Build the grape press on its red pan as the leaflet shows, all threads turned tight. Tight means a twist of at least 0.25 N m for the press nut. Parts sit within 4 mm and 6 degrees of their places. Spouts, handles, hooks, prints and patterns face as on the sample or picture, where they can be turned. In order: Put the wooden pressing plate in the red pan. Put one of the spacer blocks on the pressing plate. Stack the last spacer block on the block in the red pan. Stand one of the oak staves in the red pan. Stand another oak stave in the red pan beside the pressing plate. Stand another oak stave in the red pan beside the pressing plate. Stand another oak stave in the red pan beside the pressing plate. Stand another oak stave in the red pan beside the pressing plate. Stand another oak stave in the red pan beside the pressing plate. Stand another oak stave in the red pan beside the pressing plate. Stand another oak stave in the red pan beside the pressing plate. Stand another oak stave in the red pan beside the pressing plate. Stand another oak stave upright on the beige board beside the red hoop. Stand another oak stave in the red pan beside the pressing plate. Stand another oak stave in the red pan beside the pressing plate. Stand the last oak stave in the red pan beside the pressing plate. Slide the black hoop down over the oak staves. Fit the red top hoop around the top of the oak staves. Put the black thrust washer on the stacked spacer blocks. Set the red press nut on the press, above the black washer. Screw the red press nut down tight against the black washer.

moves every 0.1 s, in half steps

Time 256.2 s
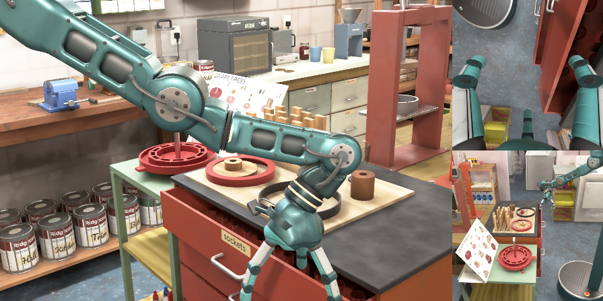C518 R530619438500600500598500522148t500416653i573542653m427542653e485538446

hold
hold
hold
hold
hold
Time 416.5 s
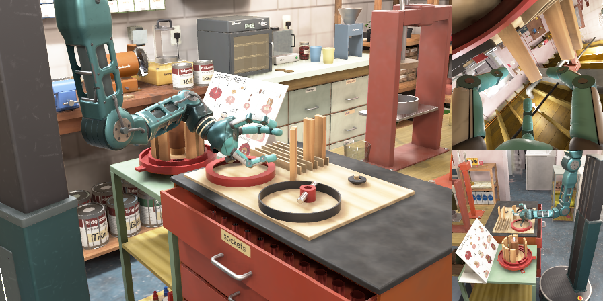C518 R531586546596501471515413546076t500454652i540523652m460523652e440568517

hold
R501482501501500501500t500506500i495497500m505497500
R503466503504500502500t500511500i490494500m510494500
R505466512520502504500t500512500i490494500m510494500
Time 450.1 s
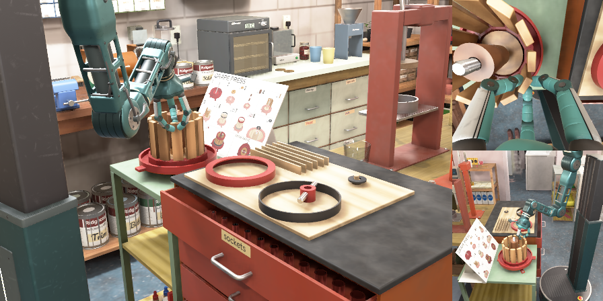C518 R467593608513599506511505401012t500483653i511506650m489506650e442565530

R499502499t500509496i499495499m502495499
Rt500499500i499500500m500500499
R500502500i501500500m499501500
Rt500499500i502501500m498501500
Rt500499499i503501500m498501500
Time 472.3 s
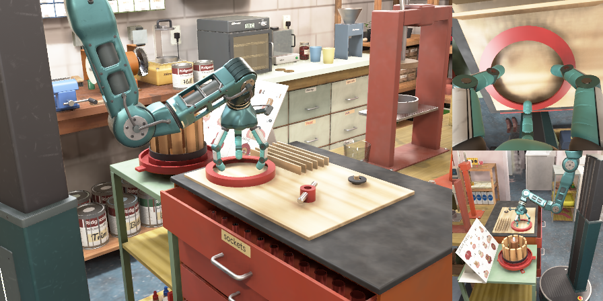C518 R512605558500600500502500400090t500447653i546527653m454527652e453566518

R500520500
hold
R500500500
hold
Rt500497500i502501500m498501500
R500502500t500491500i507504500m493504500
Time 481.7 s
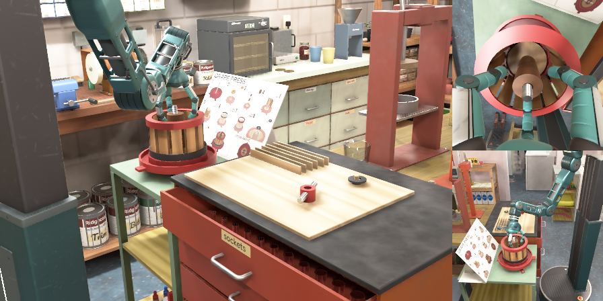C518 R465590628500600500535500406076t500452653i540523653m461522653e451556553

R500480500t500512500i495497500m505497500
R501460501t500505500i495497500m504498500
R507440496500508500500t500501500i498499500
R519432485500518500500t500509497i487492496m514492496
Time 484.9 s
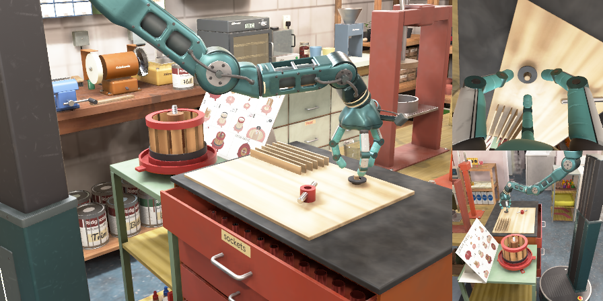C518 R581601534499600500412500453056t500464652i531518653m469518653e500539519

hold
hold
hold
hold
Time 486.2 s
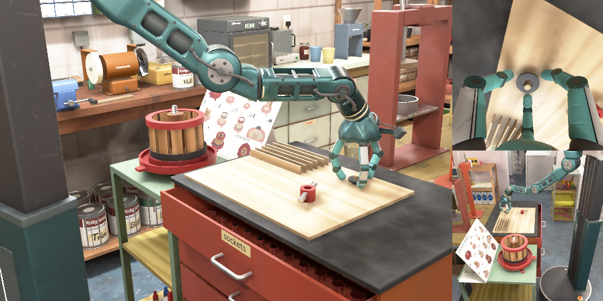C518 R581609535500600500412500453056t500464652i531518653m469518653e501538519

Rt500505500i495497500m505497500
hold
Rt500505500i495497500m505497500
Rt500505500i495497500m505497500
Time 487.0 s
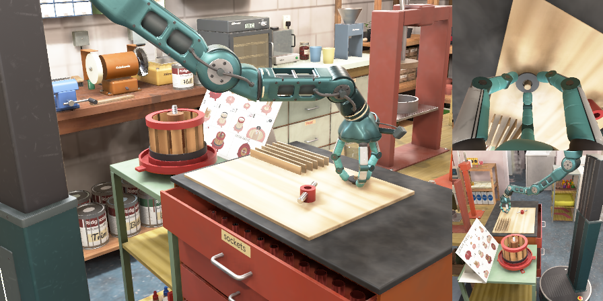C518 R581609535500600500412500453038t500472653i524514653m476514653e500538519

Rt500510496i486492493m514492493
R500498500t500511496i486492494m515492494
R500482500m514492494
R496466504
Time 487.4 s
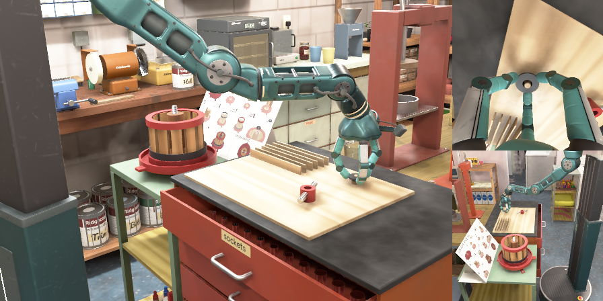C518 R581606535500600500412500453036t500473652i523513652m477513652e500539519

R475462520500492500500
R450466540500484500500
R429474556500478500500
R420478564500474500500
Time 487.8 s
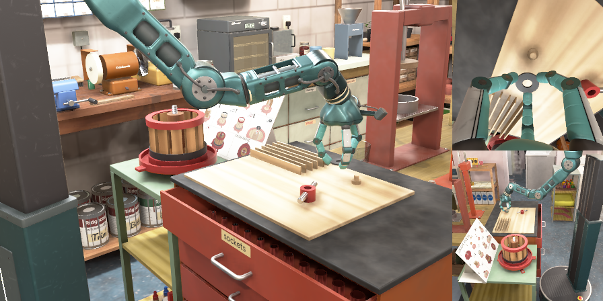C518 R569600544501600500418501442036t500473652i523513652m477513652e491547521

R418480567499472501500
R417480567499472501500
R417480567501472501500
R417480567501472501500
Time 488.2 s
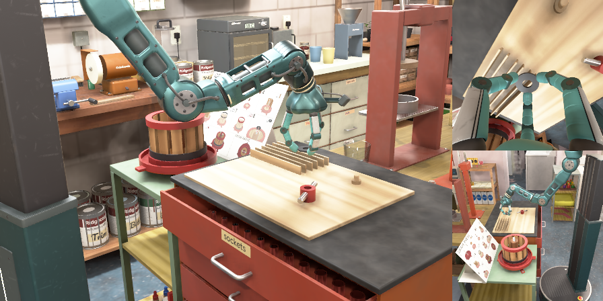C518 R551595558501600500432501426036t500473652i523513652m477513652e480555525

R419480568501472501500
R419480568500474503500
R416480568500474503500
R416480568500472500500
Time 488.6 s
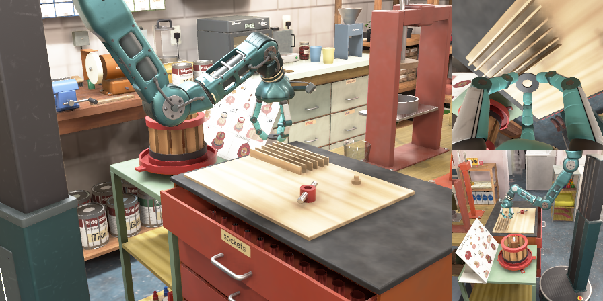C518 R535591571500600500446500416036t500473652i523513652m477513652e471558529

R417480567500472500500
R419480568501472501500
R417480567501472501500
R417480567500472503500
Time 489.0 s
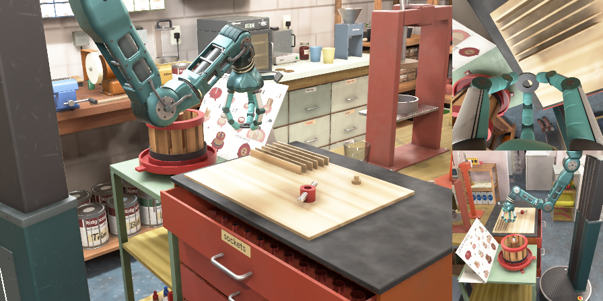C518 R515587588501600500468500405036t500473652i523513652m477513652e465560533

R417480567500474503500
R419480568501474501500
R419480568500472500500
R417480567500472500500
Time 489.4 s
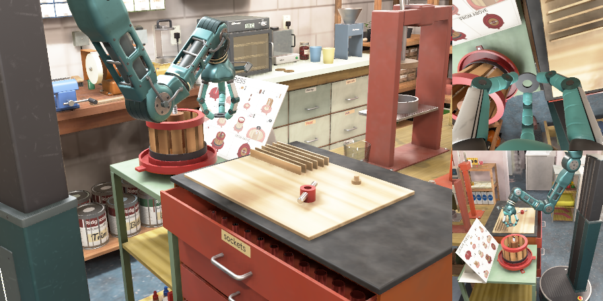C518 R498582602501600500488500401036t500473652i523513652m477513652e460559540

R417480567501472501500
R417480567501474501500
R417480567501474501500
R417480567501472501500
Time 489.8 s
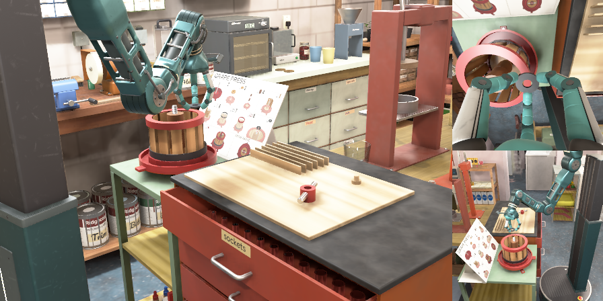C518 R480578617500600500508500400036t500473652i523513652m477513652e456557548

R420480564500474500500
R429484559500476500500
R448498541501482501500
R471512524501490501500
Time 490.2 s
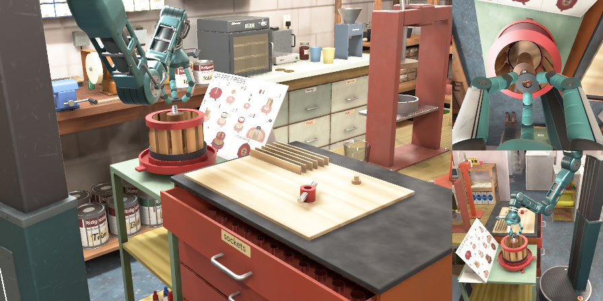C518 R466577628500600500523500403036t500473652i523513652m477513652e452553557

R490512509
R499504501
hold
hold
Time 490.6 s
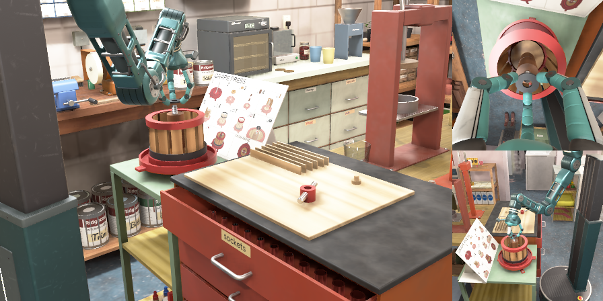C518 R466578628500600500524500403036t500473652i523513652m477513652e451553557

hold
R500502500
R499506499
R500508497501500501500
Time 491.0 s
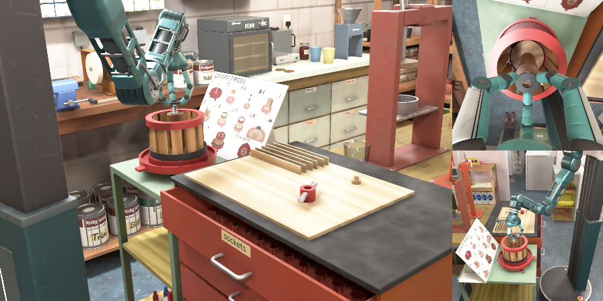C518 R465579628500600500524500403036t500473652i523513652m477513652e451553557

R500510497
R501510499
R500510500
R500510500
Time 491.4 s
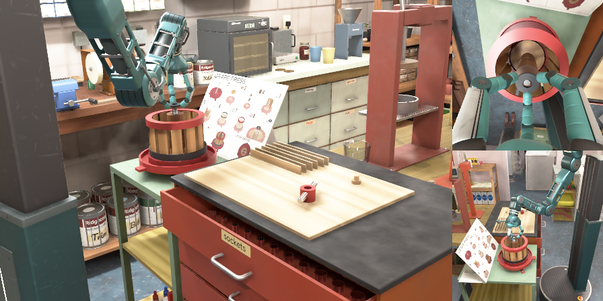C518 R465580628499600501524501403036t500473652i523513652m477513652e451554555

R500510500
R500510500
R500510500
R500510500
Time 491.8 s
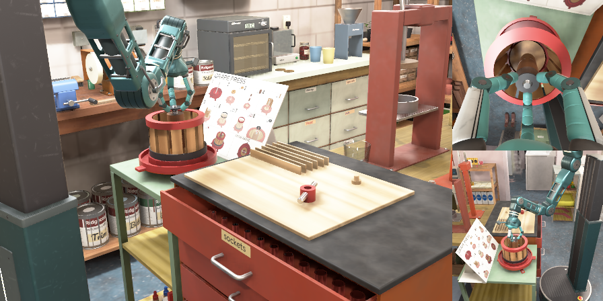C518 R465583628499600501524501403036t500473652i523513652m477513652e451555555

R500510500
R500510500
R500510500
R501508499
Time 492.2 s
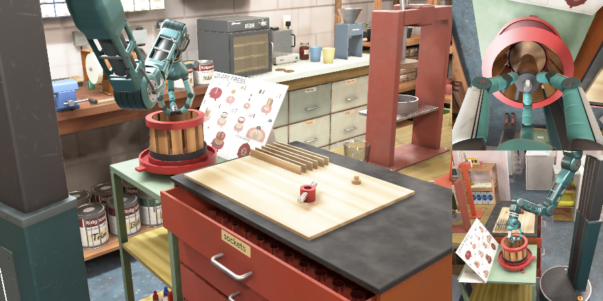C518 R465585628500600501524501403036t500473652i523513652m477513652e451555554

hold
hold
hold
R500504500t500508497i491494497m510494496
Rt500503499i497498499m504498499
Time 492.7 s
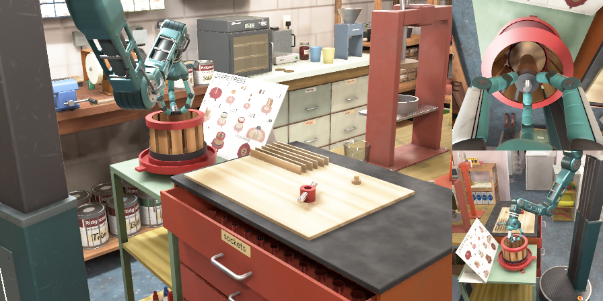C518 R466585628500600501524501403037t500473652i523513652m477513653e451555554

R499506499t500499500i501500500m499500500
Rt500499500i501501500
Rt500498500i502501501m499501500
R500502500t500498500i503502501m499501500
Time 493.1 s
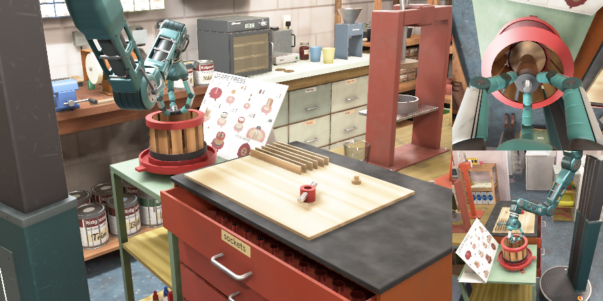C518 R465585628500600501524501403040t500470652i523513651m475514653e450555554

R500486500t500495500i507504501m495503500
R501466499t500496500i508505501m495503499
R504440496501506501500i505503500
R511430485500514500500i501501500
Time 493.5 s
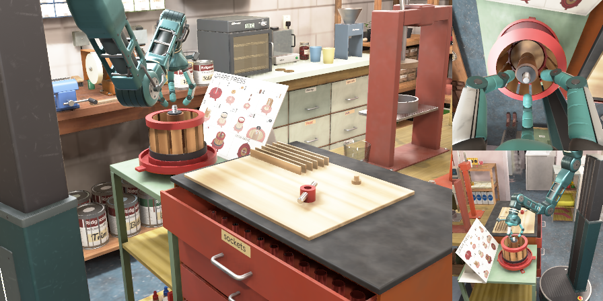C518 R466576627499600501521502402052t500466653i530517652m470517652e451554556

R530460456500522500500
R552498429500526500500
R562518414499526501500
R562520414499526501500
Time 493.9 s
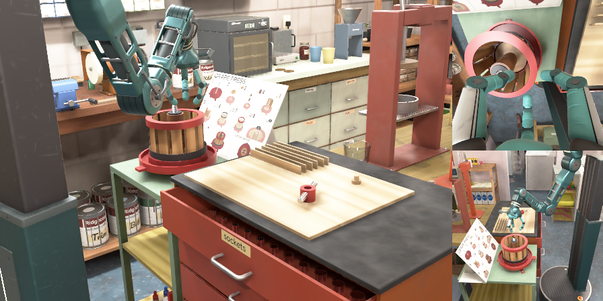C518 R477575612499600502502502400052t500466652i530517652m470517652e454557549

R561522415499526499500
R561522415499526499500
R561522415497526500500
R561520415497526500500
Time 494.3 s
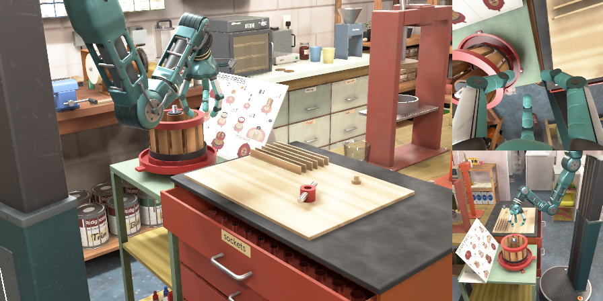C518 R490580594499600501483501402052t500466652i530517652m470517652e455562536

R562520417499526499500
R562522417500526500500
R561522415500526500500
R561520415499526499500
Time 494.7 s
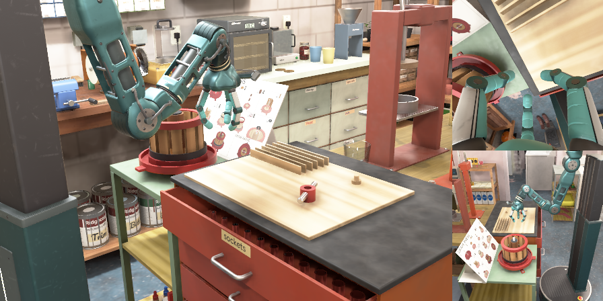C518 R503584576499600502464501407052t500466652i530517652m470517652e454565526

R561520415497526500500
R559520416497526500500
R562520417499526499500
R562522417499526499500
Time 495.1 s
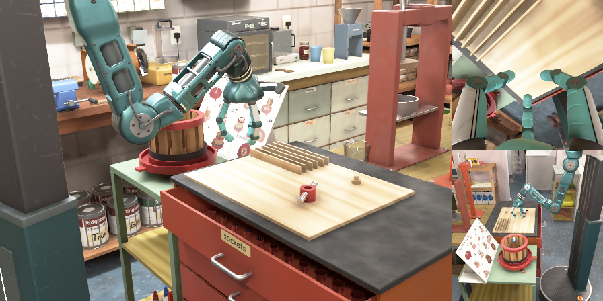C518 R516589557499600501446501416052t500466652i530517652m470517652e455565520

R561522415499526499500
R561520415499526499500
R561518415499526499500
R561520415497526500500
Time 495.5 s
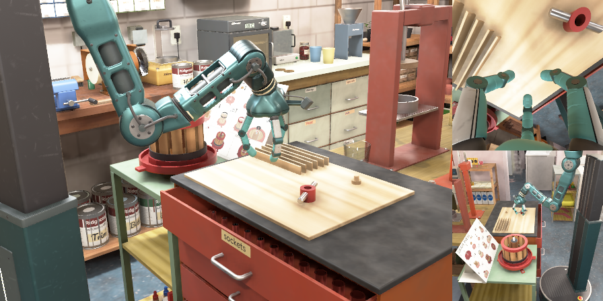C518 R529593539500600501431500428052t500466652i530517652m470517652e458565516

R562520417499526499500
R561520418499526499500
R555518423499524499500
R550516430499522499500
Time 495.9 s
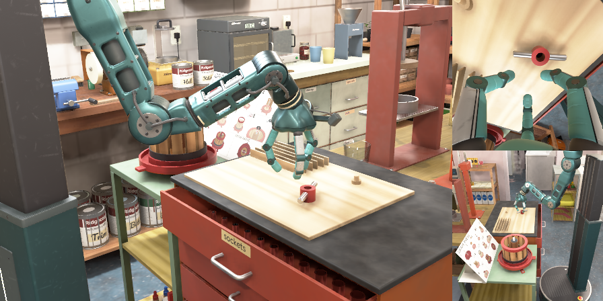C518 R542597522500600501419500442052t500466652i530517652m470517652e465563512

R541514444499518499500
R530510456499514499500
R517504477499508499500
hold
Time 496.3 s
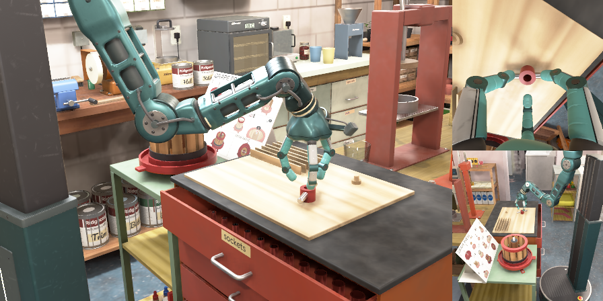C518 R548599514500600500414500449052t500466652i530517652m470517652e469561509

hold
R499500501
hold
hold
R501516501
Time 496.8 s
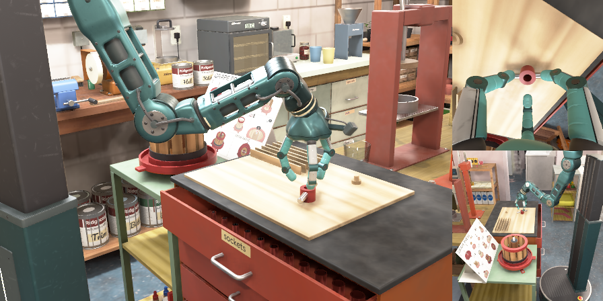C518 R547599514500600500414500449052t500466652i530517652m470517652e469561509

R501532501
R499540501
R499538501
R500524500
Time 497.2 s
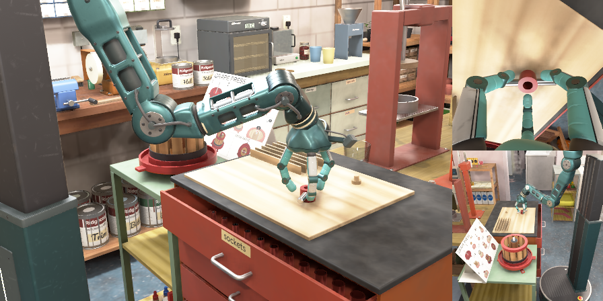C518 R548607514500600500414500449052t500466652i530517652m470517652e468562509

R500508500500500500500
hold
hold
Rt500505500i496498500m504498500
hold
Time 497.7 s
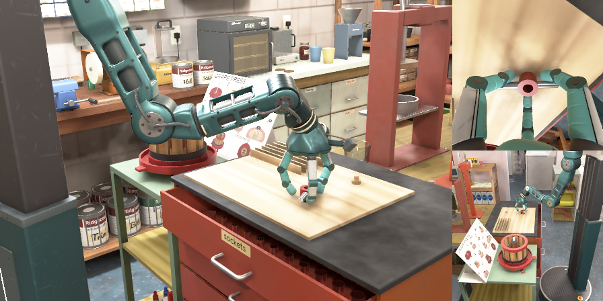C518 R548608514500600500414500449050t500467652i529517652m471517652e467562510

Rt500505500i496498500
Rt500505500i496498500m504498500
Rt500505500i496498500
Rt500505500i496498500m503498500
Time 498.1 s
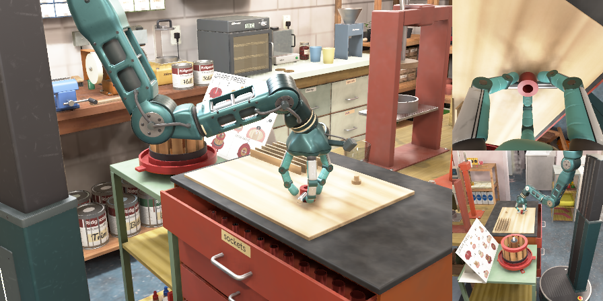C518 R548608514500600500414500449040t500473653i525514652m475515652e467562510

Rt500501500i496498500m503498500
Rt500499500i496497500m503498500
Ri495497500m503498501
Ri495497500m499500500
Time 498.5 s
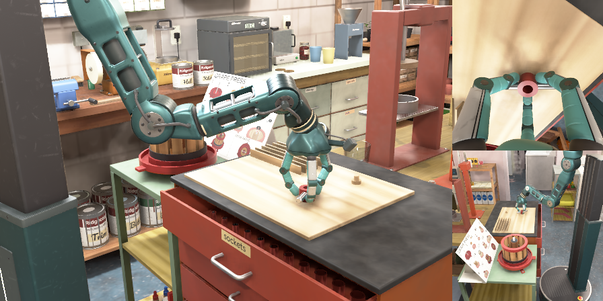C518 R548608514500600500414500449034t500474653i521512653m478513653e467562509

Rt500503499i496498498m503498499
Rt500509497i490494495m511494495
Rt500512495i487492492m515492493
hold
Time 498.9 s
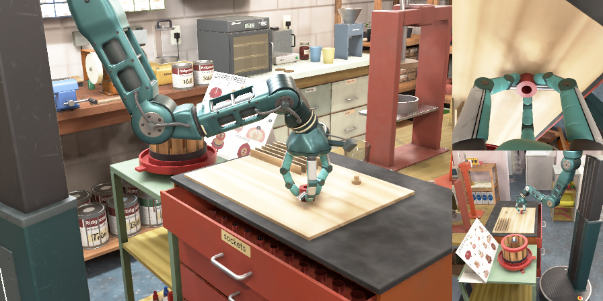C518 R548608514500600500414500449029t500476652i518511652m478512652e467562510

R500488500t500510496i488493494
R499470501m514492493
R488462519500492500500t500510496i488493494m515492493
R465466548500478500500t500511496
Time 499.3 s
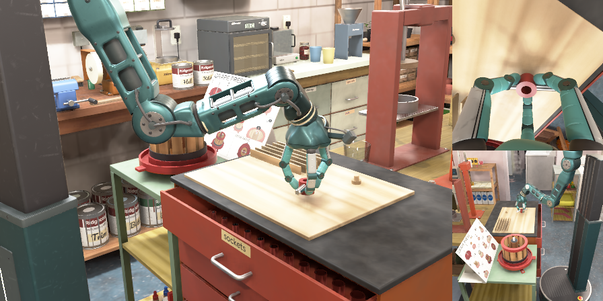C518 R547603516500600500415500447029t500477652i518510651m479512652e467562510

R445472574500468500500t500512495i486492493m517490492
R438474586500464500500t500514494i484491492m519489491
R435476589500462500500
R435476586501462501500
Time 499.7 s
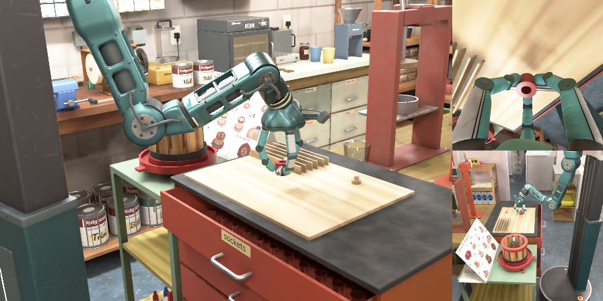C518 R534598533501600500431500427029t500477652i518510651m479512652e460564514

R438476586501462501500m519489490
R438476586501462501500
R438478586500462503500
R436476588501462501500
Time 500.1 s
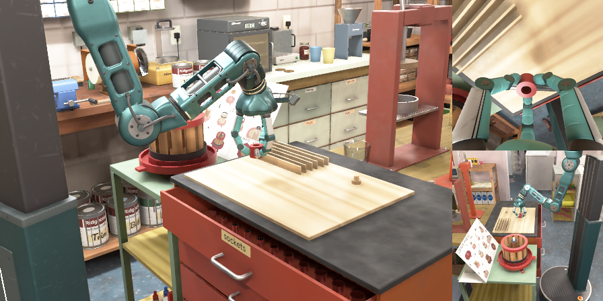C518 R521593551500600500455500411029t500477652i518510651m479512652e456565518

R436476588501464501500
R436476588501464501500
R439476588501462501500
R438476586501462501500
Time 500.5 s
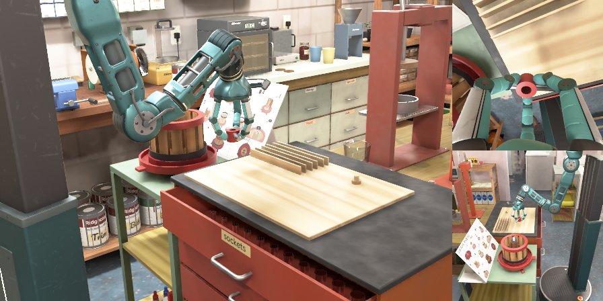C518 R507588570500600500481500402029t500477652i518510651m479512652e456565524

R438476586501462501500
R438474589501462501500
R436476588500462500500
R436476588500464500500
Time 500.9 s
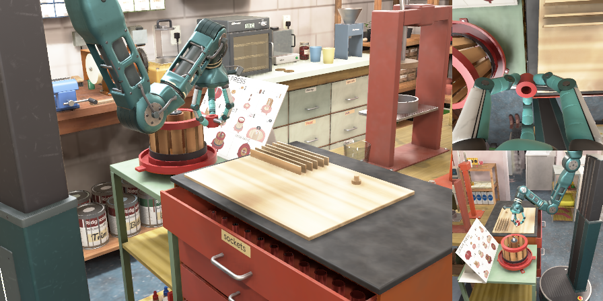C518 R495584587500600500506500400028t500477652i518510651m479512652e457563533

R438476586501464501500
R438474586501462501500
R438474586501462501500
R438474586501462501500
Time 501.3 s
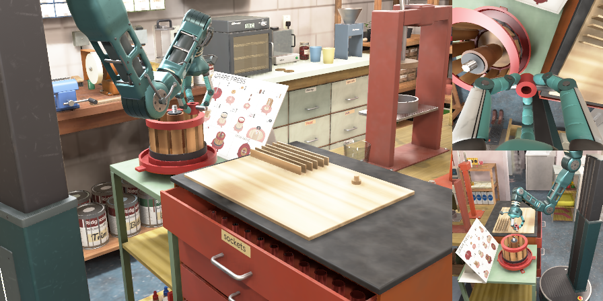C518 R480578608500600499537499407028t500477652i518510651m479512652e457558546

R439476585503464500500
R441478581503466500500
R452486566501472501500
R468500545501480501500
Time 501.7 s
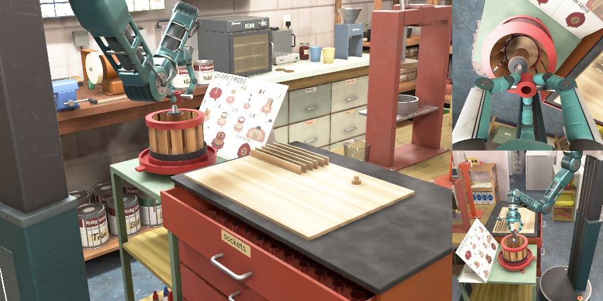C518 R468574625500600500558500419028t500477652i518510651m479512652e456551559

R483508523501488501500
R494504508
Rt500515494i485492493
hold
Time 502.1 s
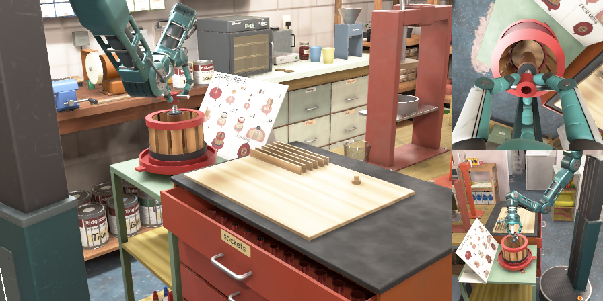C518 R465575628500600500563500422028t500477652i518510651m479512652e455550561

hold
hold
hold
R503502500
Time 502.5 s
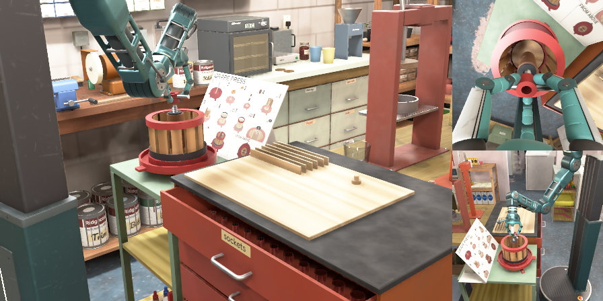C518 R465575628499600500563500422028t500477652i518510652m479512652e455550561

R503508500500500503500
R504510502500500506500i484492492m520489489
R504508502i484492492
R501508501t500514493i484492492
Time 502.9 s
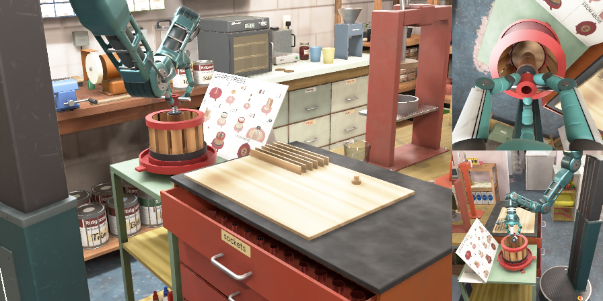C518 R466578629497600500563502422028t500477652i518510652m479512652e456550560

R500510500i484492492
R499510499i484493492
R499510499i484493493m520489490
R500508500i484493493m520489490
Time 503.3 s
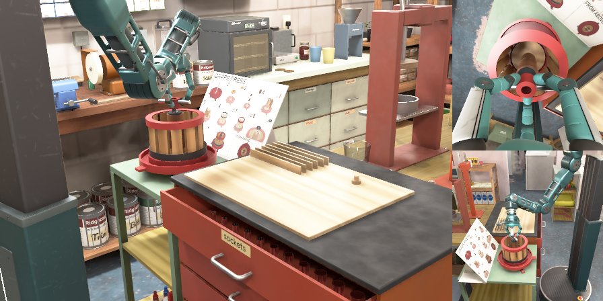C518 R466580629497600500563502422028t500477652i518510652m479512652e456550559

R501510499i485493493m520490490
R500498500i485493493m520490490
Ri485493493m520490490
Ri484493493m519490490
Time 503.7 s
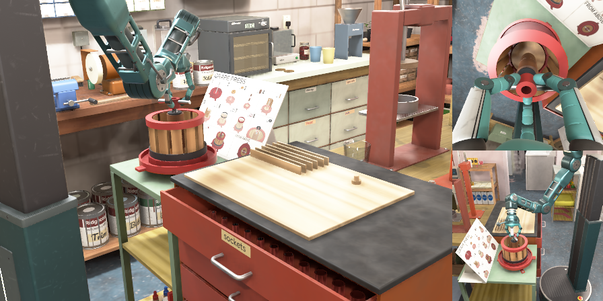C518 R466580629497600500563502422028t500477651i518510652m479512652e456550560

Ri485493493m520490490
Ri485493493m520490490
Ri485493493
R501500499501504501500i485493493
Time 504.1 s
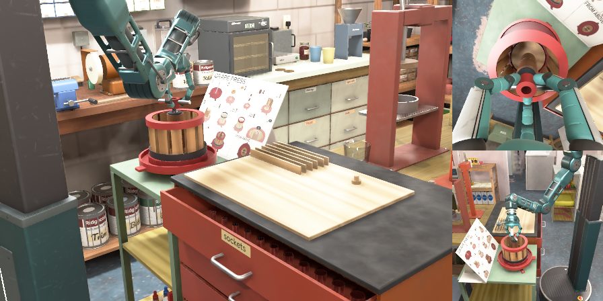C518 R466580629497600500563502422028t500477651i518510652m479512652e456550560

R501500499501514501500i485493493
R501500499500528500500i485493493m520490490
R501500499500542500500i485493493
R500500497500552500500i485493493m520490490
